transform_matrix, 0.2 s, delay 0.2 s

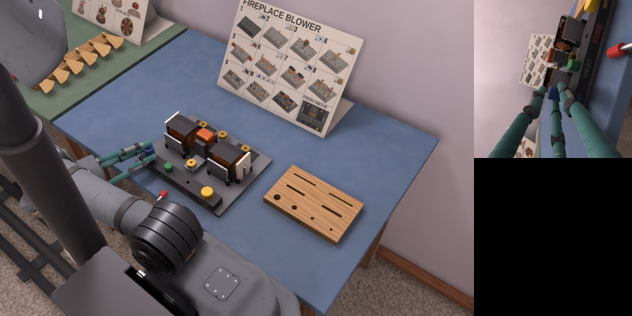R 283 503 76, 96 -25 -9, -26 -82 -50, 32. Base. Camera -145 -198 940, 49 43 -76, 63 -78 -3
matrix: -0.057 -0.262 0.963 0.283 -0.509 -0.822 -0.254 0.503 0.859 -0.505 -0.087 0.076; gripper: 0.032
base: 0.000 0.000 0.000

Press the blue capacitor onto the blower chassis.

matrix: -0.049 -0.267 0.962 0.283 -0.504 -0.825 -0.255 0.503 0.862 -0.497 -0.094 0.067; gripper: 0.022
